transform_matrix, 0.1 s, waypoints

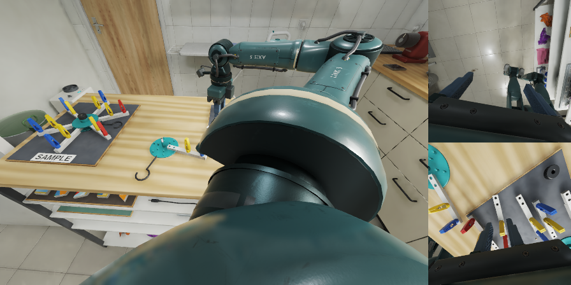R 265 -545 107, 1 0 -100, 1 -100 0, 30. L 292 320 165, 0 0 -100, 0 -100 0, 110. Base. Head -65 45. Camera 64 -74 459, 30 -64 -70, -90 -43 0
right matrix: 1.000 0.013 0.009 0.265 0.013 -1.000 -0.004 -0.545 0.009 0.005 -1.000 0.107; gripper: 0.030
left matrix: 1.000 0.001 0.003 0.292 0.001 -1.000 -0.003 0.320 0.003 0.003 -1.000 0.165; gripper: 0.110
base: 0.000 0.000 0.000
head: -1.128 0.781

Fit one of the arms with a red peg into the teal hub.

right matrix: 1.000 -0.007 0.008 0.265 -0.007 -1.000 0.002 -0.545 0.008 -0.002 -1.000 0.097
left matrix: 1.000 0.001 0.001 0.292 0.001 -1.000 0.000 0.320 0.001 0.000 -1.000 0.164
